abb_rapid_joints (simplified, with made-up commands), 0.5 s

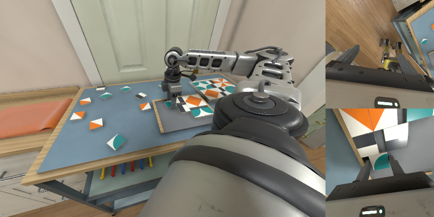R joints 80 98 -79 119 -88 90 -28, 304 -431 41, 0 1 -100, -76 64 1, 52. L joints -8 146 36 74 144 -115 21, 344 299 418, 0 0 -100, 0 -100 0, 110. Torso joints 387. Base. Head -54 41. Camera 90 -68 368, 44 -61 -65, -81 -59 0
T_ROB_R: MoveAbsJ [80.4,98.0,-79.4,119.3,-87.8,90.1,-28.5], v10, fine, tool0;
T_ROB_R: g_MoveTo 52.0;
T_ROB_L: MoveAbsJ [-8.4,146.1,36.5,74.1,144.0,-115.3,20.9], v10, fine, tool0;
T_ROB_L: g_MoveTo 110.0;
Set_torso [386.9];
Set_base [0.0,0.0,0.0];
Set_head [-53.9,40.9];

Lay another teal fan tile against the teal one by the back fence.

T_ROB_R: MoveAbsJ [81.7,97.7,-76.7,118.9,-86.4,93.7,-28.0], v40, fine, tool0;
T_ROB_R: g_MoveTo 63.4;
Set_base [-0.1,0.0,0.0];
